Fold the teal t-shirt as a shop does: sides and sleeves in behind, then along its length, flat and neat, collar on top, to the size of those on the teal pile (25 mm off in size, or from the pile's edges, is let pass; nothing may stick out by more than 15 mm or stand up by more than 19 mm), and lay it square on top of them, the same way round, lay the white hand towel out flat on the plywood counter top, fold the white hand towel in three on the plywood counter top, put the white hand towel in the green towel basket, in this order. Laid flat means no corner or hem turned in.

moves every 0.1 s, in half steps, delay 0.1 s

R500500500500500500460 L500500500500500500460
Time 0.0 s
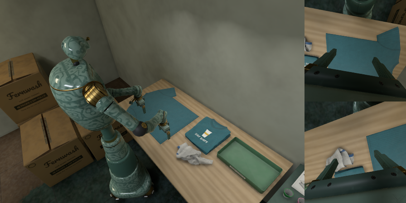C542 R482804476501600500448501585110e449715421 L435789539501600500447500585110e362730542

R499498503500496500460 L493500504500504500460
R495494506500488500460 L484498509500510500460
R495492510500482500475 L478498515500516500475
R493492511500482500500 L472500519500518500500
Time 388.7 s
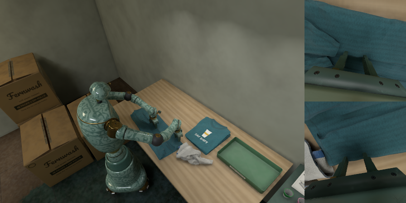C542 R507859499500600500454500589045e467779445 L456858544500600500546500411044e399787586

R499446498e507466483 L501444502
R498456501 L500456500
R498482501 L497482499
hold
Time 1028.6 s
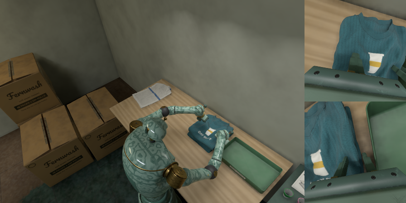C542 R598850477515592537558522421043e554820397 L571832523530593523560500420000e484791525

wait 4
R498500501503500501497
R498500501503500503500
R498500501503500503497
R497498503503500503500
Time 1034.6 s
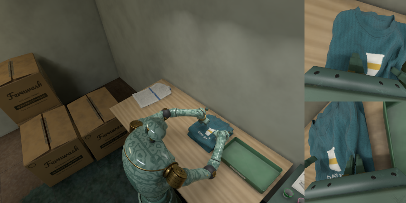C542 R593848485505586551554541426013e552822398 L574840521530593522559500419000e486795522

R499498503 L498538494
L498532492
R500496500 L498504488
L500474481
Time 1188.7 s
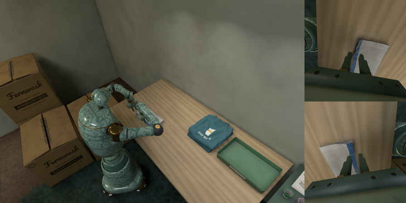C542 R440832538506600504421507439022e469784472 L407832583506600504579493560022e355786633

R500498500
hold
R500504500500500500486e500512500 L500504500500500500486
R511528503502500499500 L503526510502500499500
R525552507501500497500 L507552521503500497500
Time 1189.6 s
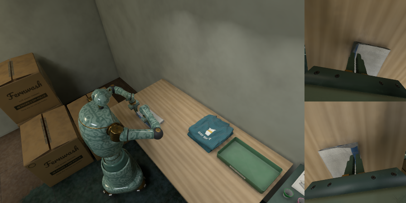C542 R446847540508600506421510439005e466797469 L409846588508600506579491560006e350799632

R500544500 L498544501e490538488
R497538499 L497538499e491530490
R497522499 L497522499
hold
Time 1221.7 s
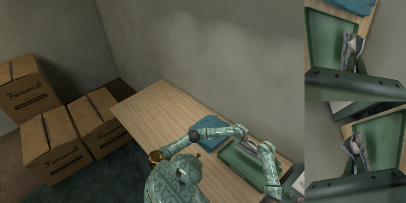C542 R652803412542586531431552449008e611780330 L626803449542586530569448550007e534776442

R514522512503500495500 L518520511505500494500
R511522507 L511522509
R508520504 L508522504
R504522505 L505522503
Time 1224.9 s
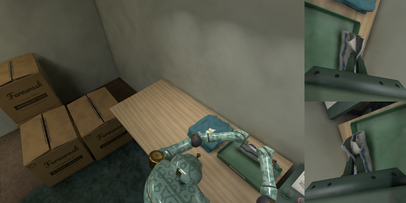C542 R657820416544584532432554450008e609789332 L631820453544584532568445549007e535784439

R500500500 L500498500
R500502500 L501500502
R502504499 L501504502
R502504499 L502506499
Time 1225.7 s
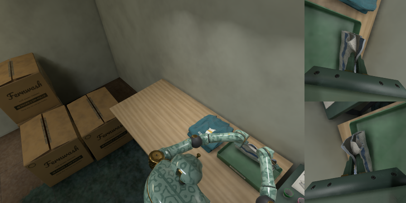C542 R658823417544584532432554450008e609790332 L632823453544584532568445549007e535785438

R497516499500502500500 L500516500500502500500
R497518497 L497518499499502503500
R492522494497500503500 L492522494497500505500
R486528488495500506500 L484528488495500506500
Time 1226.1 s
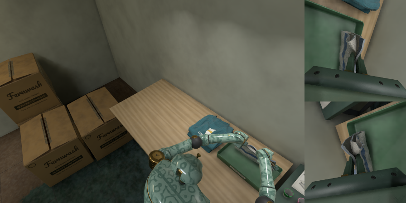C542 R658828416543585531431553450008e609792332 L631827453542585531569448550007e535787437

R476534484496500508500 L476534482494500506500
R471538480494500508500 L471538480494500508500
R470538478494500508497 L470538478496500508500
R470536478494500508500 L470538478494500508500
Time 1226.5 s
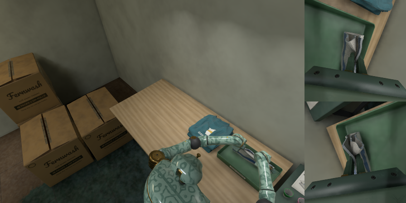C542 R652836412538588528428547448008e609796329 L625836448538588527572453552007e532792440

R473532479494500508500 L471534480494500508500
R473530481492500509500 L473530481494500508500
R475528480492500509500 L476528482495500510500e494508502
R476528482494500508500 L476526482493500511500
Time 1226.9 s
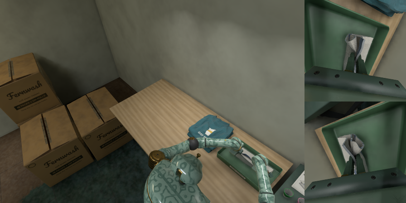C542 R646843408532592523426540446008e608799326 L620843444532592523575460553007e530797442

R478526484494500508500 L476522484494500508500
R481522485494500508500 L479522486494500508500
R481518487494500508500 L481520487494500508500
R484516488495500506500 L484516488495500506500
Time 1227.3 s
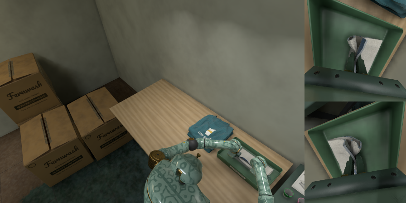C542 R642848405527594519424533445008e608801324 L615848441527594519577467555007e529799442

R484514490495500506500 L486512490497500505500
R484512490497500505500 L487512491497500505500
R489510491497500505500 L487512491497500505500
R491508492 L489510491497500503500
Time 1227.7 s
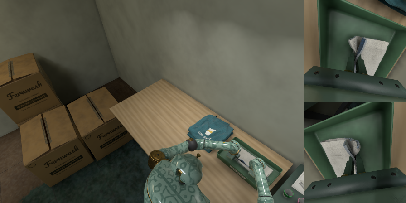C542 R639851403524596517422529444008e608803323 L613851439523596517578471556007e528801442

R490506495497500503500 L492508494497500503500
R492506494497500503500 L492506496497498503500
R494506494497500503500 L492504496497500503500
R494504495 L492502496499500503500
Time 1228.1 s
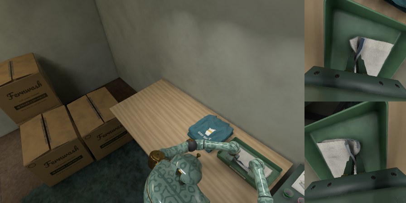C542 R638853401522596515422527444008e608803323 L611853438522596515578474556007e528802442

hold
R497500499 L497500499
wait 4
R499498498
R501498497
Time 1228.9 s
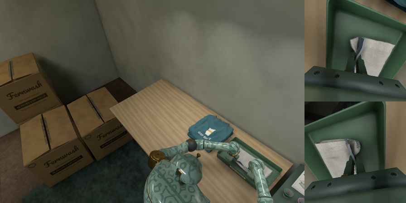C542 R637853401522596515422526444008e608803323 L611853438521597515578474557007e528802442

hold
hold
hold
R499500498501500502514 L500500500498500501515
hold
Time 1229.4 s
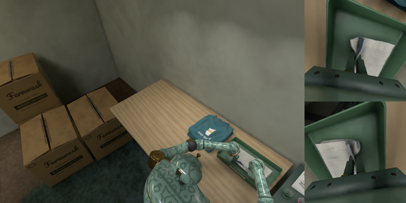C542 R637853401521597515422526444013e608803323 L611853438521597515578474557015e528802442

R498498501
R498496501498500501500 L497498499501500502500
R498498501
R498498501499498503500 L500498500
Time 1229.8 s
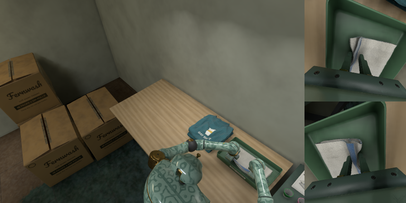C542 R637853401521597515421525443022e608803323 L611853438520597515579475557022e528802442

L500498500498500501500
R497498499 L499496498499500503500
R492498496497500505500 L494496494497500505500
R487496491494500508500 L487496491494500508500
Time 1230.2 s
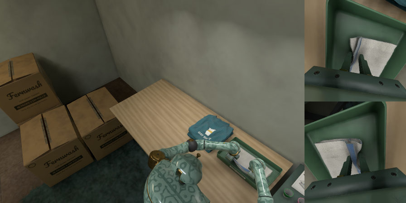C542 R637853401518597514421522443022e608803324 L610853437518597513579478557022e529801441

R484494490492500509500 L484494490492500509500
R484494488492500509500 L486494488494500508500
R486494490494500508500 L486494490496500508500
R489494491496500508500 L487494491495500506500
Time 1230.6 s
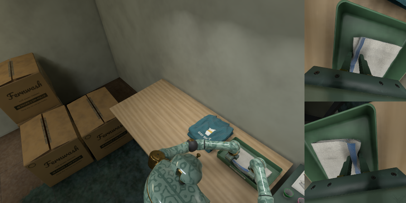C542 R634852399512599509420514442022e608801324 L607852435512599509580485558022e529801441

R489494493495500506500 L489494493495500506500
R489490493497500505500 L489492493495500506500
R491484492499500503500 L492484494
R494476494 L492476496
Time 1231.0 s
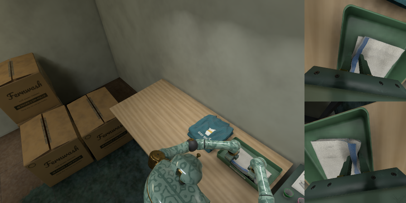C542 R632850397508599507420511441022e609800324 L605850434509599506581489558022e529800442

R494472495 L494472495
R495470497 L494470495
R495462497 L495462497
R497452497501500497500 L497452499502500499500
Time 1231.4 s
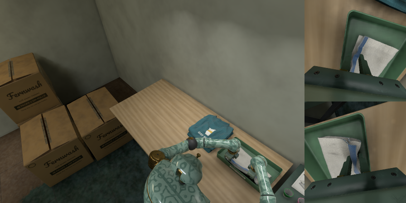C542 R631843396508599507420511441022e610797323 L604843433509599506581489558022e529797444

R497446499 L497448497501500497500
R495448497 L497448497501500497500
R497448497501500497500 L497448499501500497500
R497452499 L497452499
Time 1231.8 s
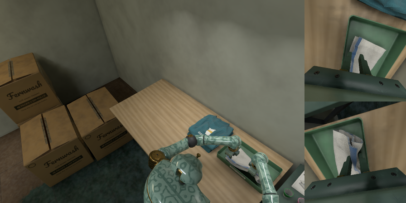C542 R630832396511599508420513442022e612791322 L604832433511599507581487558022e529792446

R497470499 L497470499502500499500
hold
hold
hold
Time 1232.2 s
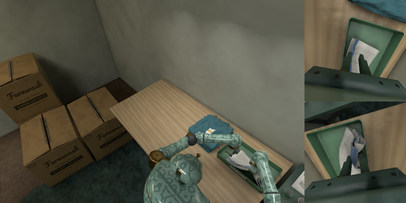C542 R630828396511599508420513442022e612788322 L603828433511599508581486558022e529789447

hold
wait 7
R498498501502500499494 L503502503497484497533
L508504506492470496500
R499498498500500500494 L511506507490466495500
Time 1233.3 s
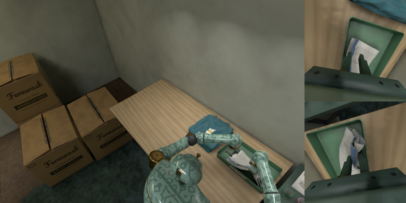C542 R630828396511599509420514442016e612789322 L604829433512599507575486564036e529789446

L511506507492468494500
R499498498500500500496 L509506510492468494500
L511506507492466494500
L511506507492466494500
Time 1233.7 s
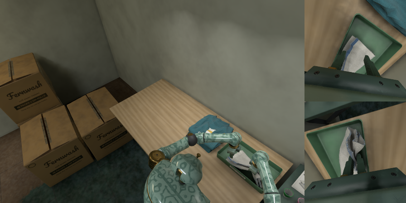C542 R630828396511599509420514442011e612788321 L607830435514599503556489582055e529790446

L511506507492468494500
R498498501500500500497 L509506510492468494500
R498498501500500500504 L509506508492466494500
L511506507492466494500
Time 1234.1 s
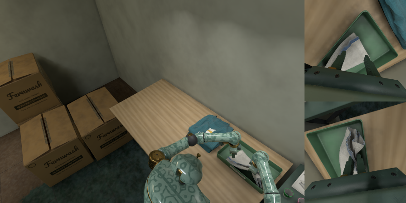C542 R630828396511599509420514442010e612788322 L609832437517598501533493594055e529791446

L511506507492466494500
L511506507492468494500
L511504507494468495500
L511504507492468496500
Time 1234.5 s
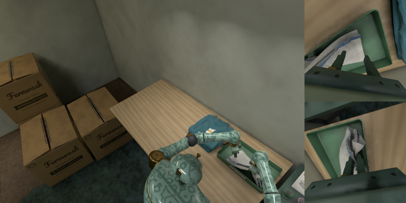C542 R630828396511599509420514442010e612788322 L612834439521598500508499600055e529791446

L511506507492468494500
L511506507492466494500
L509506508492466494500
L511506507492468494500
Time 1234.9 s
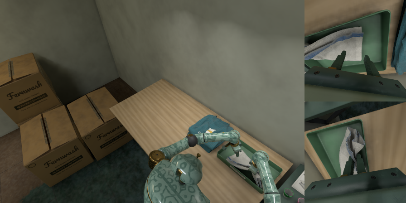C542 R630828396511599509420514442010e612788322 L614835441525597499482505598055e529792446

R500500500 L511508507494470494500
R508502504501500497500 L506516505497480497500
R514504510503500495500 L500524500
R515506514505500494500 L497528499
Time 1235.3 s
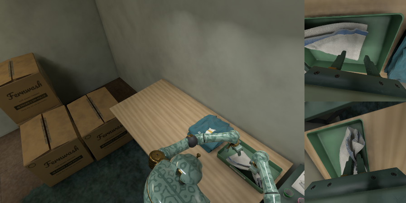C542 R631829397512599509420515442010e612789322 L616838442528596500464510593055e529794445

R517506514505500494500 L497530499
R517506514504502492500 L499530498
R517504514504502492500 L499530498
R515504514506500494504 L498528501
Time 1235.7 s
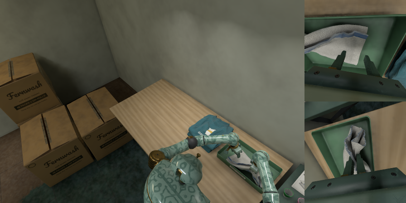C542 R635830400517598512421520443009e611791324 L616845442528596500465510593055e529797444

R515504514506500494500 L498526501
R511502507 L499516498
R503500501
hold
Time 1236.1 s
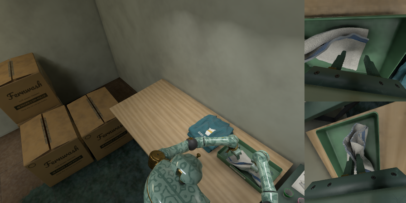C542 R638831402520597515421524443008e611792325 L616850442528596500465510593055e529799443

L498498501
hold
hold
hold
L498508501
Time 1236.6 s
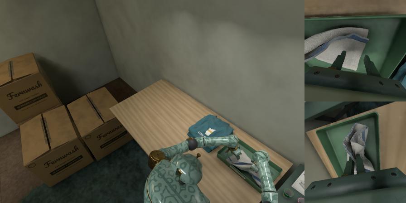C542 R638831402520597515421524443008e611792325 L616850442528596500465510593055e528799443

L499518503499502498500
L497522503
L497522503
L498516501
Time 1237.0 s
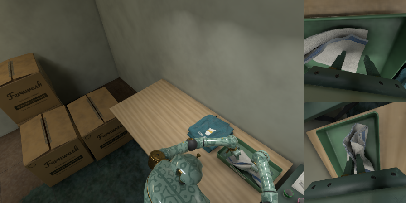C542 R638831402520597515421524443008e611792325 L616854443528596500466511593055e528801443

L499510498
L500508500
L498508501
hold
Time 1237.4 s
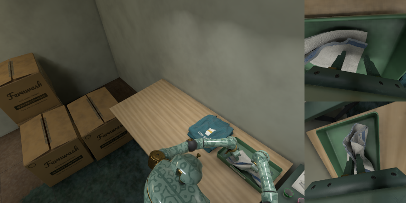C542 R638831402520597515421524443008e611792325 L616856443528596500466511593055e528802442

hold
hold
L497502499501500502497
hold
L498502501500500500497
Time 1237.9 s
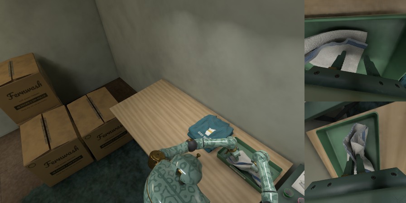C542 R638831402520597515421524443008e611792325 L616856442528596499466511593052e528802442

hold
L499502503503500501497
hold
L498502501500500500497
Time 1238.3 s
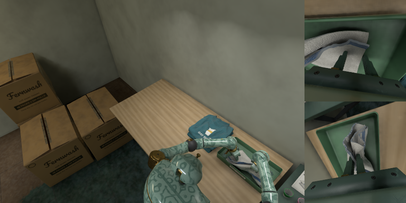C542 R638831402520597515421524443008e611792325 L616856442528596499466511593047e528802442

hold
L499502503501500502497
hold
L498502501502498499497
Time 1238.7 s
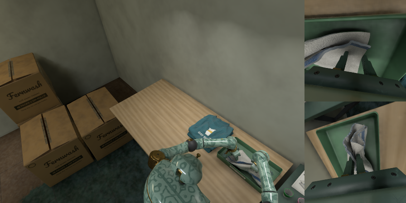C542 R638831402520597515421524443008e611792325 L616856443528596499466511593042e528801442

hold
L496502501501500502497
hold
L498504501502500499497
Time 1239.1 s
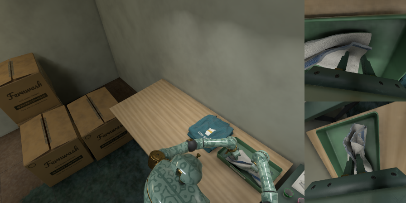C542 R638831402520597515421524443008e611792325 L616856442528596499466511593036e528802442

L498504501502500499500
L499502503501500502497
hold
L498504501500500500497
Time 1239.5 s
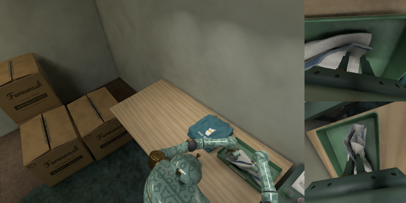C542 R638831402520597515421524443008e611792325 L616856443528596499466511593032e528801442

hold
L498504501500500500497
L498502501501500502494
hold
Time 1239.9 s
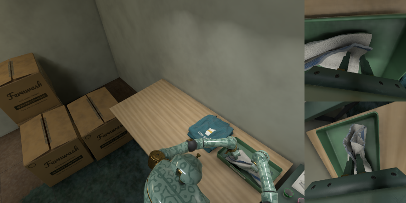C542 R638831402520597515421524443008e611792325 L616856443529596499466511593027e528802442

L498502501502500499494
hold
L499502498500500500494
L499502498
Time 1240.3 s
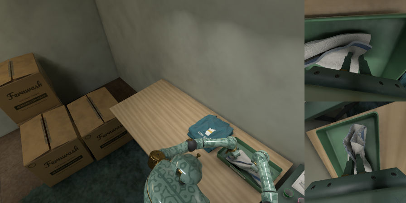C542 R638831402520597515421524443008e611792325 L616856443529596500466511593018e528802443

L499502498501500502494
hold
hold
hold
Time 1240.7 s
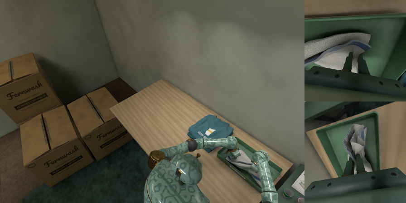C542 R638831402520597515421524443008e611792325 L616856443528596500466510594016e528801442

L497502499500500500494
hold
L500504500500500500504
hold
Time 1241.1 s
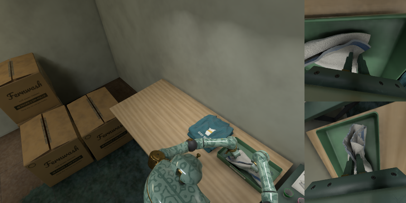C542 R638831402520597515421524443008e611792325 L616856443528596500466510594015e528801442

hold
R498492507501500497500 L498502501500496500500
R496484516 L498500501
R494478523503500495500 L499498503500496500500
